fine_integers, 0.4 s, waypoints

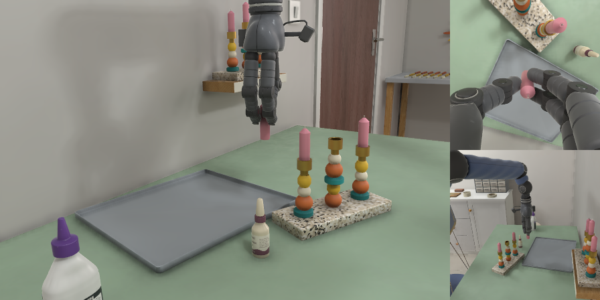R 697 -315 205, 1 0 -100, -5 100 0, 7, tips 0 -16 177, 15 12 178, -15 15 178. Base. Camera 461 391 343, 40 -87 -27, -91 -41 -4
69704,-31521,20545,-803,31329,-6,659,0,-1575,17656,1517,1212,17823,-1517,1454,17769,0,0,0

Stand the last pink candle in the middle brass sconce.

59159,-33508,23567,-791,31473,-10,0,0,-1049,17480,1517,755,17666,-1517,1021,17596,-3,2,2
